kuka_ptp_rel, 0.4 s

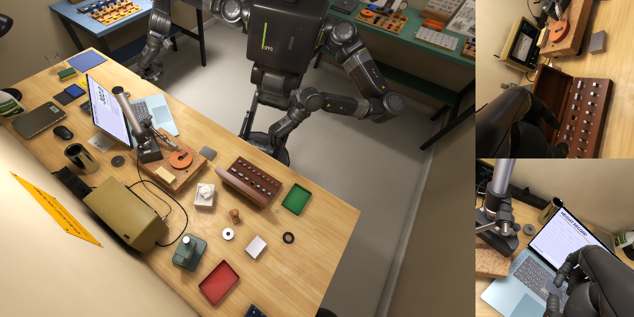R joints 39 100 -38 126 68 -74 72, 347 -455 1076, -7 8 -99, 79 -60 -10, 3, tips 17 33 107, 19 59 108, 7 45 66, -10 42 58, -21 41 53. L joints 56 51 -66 128 50 -68 14, 396 127 978, 17 15 -97, -58 81 3, 10, tips 15 -29 124, 16 -64 126, 7 -44 74, -10 -40 66, -21 -40 59. Torso joints 369. Base. Camera 977 143 1712, -51 -16 -84, -36 93 4

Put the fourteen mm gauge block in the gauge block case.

R: PTP_REL {A1 -0.97, A2 -5.15, A3 -2.14, A4 7.14, A5 -1.12, A6 7.13, A7 13.45}
R: GRIP(0.0)
R: SET_thumb({thumb_x 1.1, thumb_y 0.0, thumb_z -0.3})
R: SET_middle({middle_x 0.0, middle_y -0.5, middle_z 0.9})
R: SET_ring({ring_x 0.1, ring_y -0.1, ring_z 1.0})
R: SET_little({little_x -0.2, little_y -0.5, little_z 0.9})
L: PTP_REL {A1 3.89, A2 -3.13, A3 -0.43, A4 -6.46, A5 17.31, A6 1.87, A7 -19.37}
